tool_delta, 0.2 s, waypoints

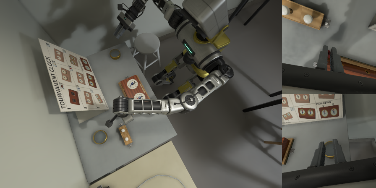R -141 625 616, -65 57 -50, -60 0 80, 19. L -72 701 122, 0 100 0, -54 0 84, 8. Base. Camera 1578, 2 94 34, 100 -2 0

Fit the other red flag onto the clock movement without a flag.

R500501500501500499500 L473542470500500517492 B500500500
